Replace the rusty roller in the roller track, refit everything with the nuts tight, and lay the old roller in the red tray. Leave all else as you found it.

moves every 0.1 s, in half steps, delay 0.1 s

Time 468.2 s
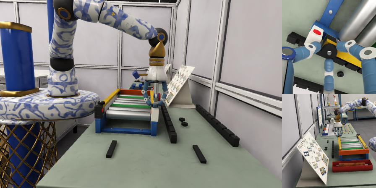C511 R516539418500600500505500600030t500476646i520511647m480511647e438455405

R500500500500548500500t500509496i487493493m512493493
R500500500502586501500t500515492i478488487m521488487
R500500500502602501500t500519490i474486483m525484483e504476521
R501498498500608500500t500519490i474486483m525484483
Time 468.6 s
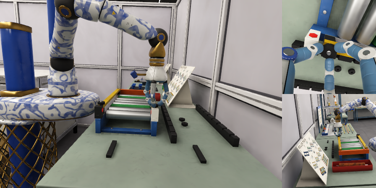C511 R516539418500600500539500592023t500480645i517509645m483511645e439452408

R501498498500606500500
R500500500502606501500e507480526
R498502499502608501500t500516492i477487485m519486488
R498504499502608501500m521486486
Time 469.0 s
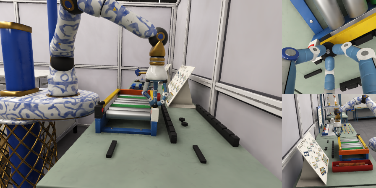C511 R516538418500600500594500535015t500485643i514508644m486510644e440446414

R498504499502606501500t500513493i478487485m522486485e508484527
R498504499502606501500t500514493i477487484
R497504501501606503500
R497504501501608503500e511486526
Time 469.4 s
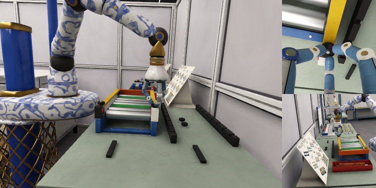C511 R516538418501600500590499456015t500485643i514508644m486509644e442442421

R497504501500608500500t500513493i478487485
R497504501500606500500t500512493i479488486m521487486
R499504504502606501500t500512494i480489487m520487487e509492525
R499504504502606501500t500511494i481489487m519488488
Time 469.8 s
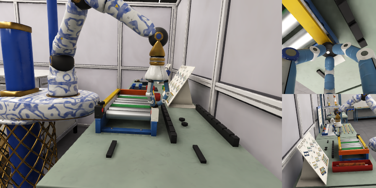C511 R516538417500600500528499404015t500485643i514508644m486509644e444439427

R500504504500606500500
R500504504500608500500t500510495i482490488m518488489
R501504503502606501500e511496522
R503504503502606501500i482490489m517489489
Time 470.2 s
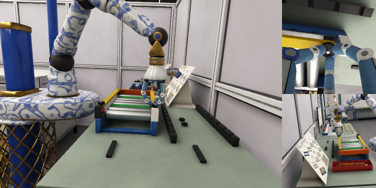C511 R516538417500600500449500414015t500485643i514508644m486509644e446437433

R503504503500608500500i483490489
R503504503500600500500e509496521
R504504501500562500500t500508496i484491490m515489490
R504504501500522500500
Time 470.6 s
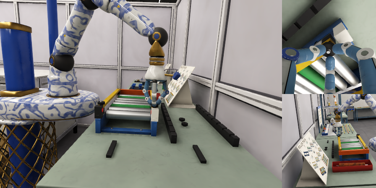C511 R516538418500600500403500475016t500485643i514507644m487511644e448436438

Rm513488491
hold
Ri484493491m513489491
Rt500502499i490496495m507492495
Rt500493502i502503500m496499500
R503506499500498500500t500486503i510508502m487504502
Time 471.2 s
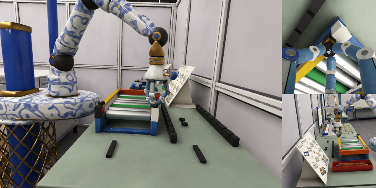C511 R516538418500600500401500485016t500485643i515507644m488512644e448436439

Rt500484504i512509503m485504503
R502504501t500484503i512508502m484504503
R501498503500498500500t500495501i506503501m492502501
R499486502i503502500m498500500
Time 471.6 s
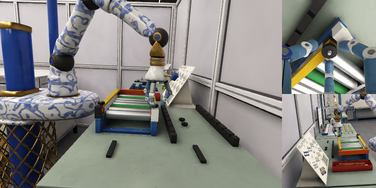C511 R516539418500600500401500484045t500468647i525515646m473515647e448436439

R500472500500496500500t500502500
R506454502500482500500i499500500m502499500
R512448507500466500500
R523466512500444500500
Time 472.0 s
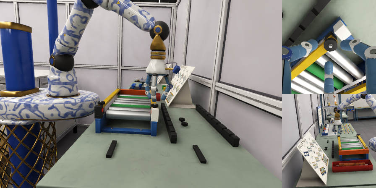C511 R517531418500600500403500475045t500469647i526516646m473515647e447434440

R531486515500424500500
R533496515500418500500e517520479
R533500515500416500500e518522477
R533500515500418500500e520522482
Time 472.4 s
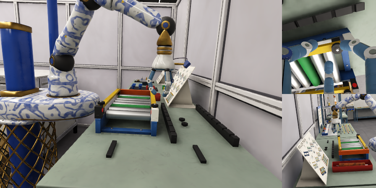C511 R524528421500600500432500427044t500469647i526515647m474515647e448436437

R534500518500418500500e521522485
R532500517500418500500e520522487
R533500515501416498500e520524487
R533500515501416498500e520526487
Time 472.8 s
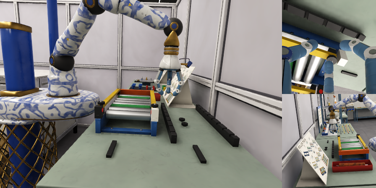C511 R531528425499600500489500401044t500469647i526515647m474515647e453441434

R532500517498416499500e522528489
R532500517499418497500
R534500516501418498500
R533500515500418500500
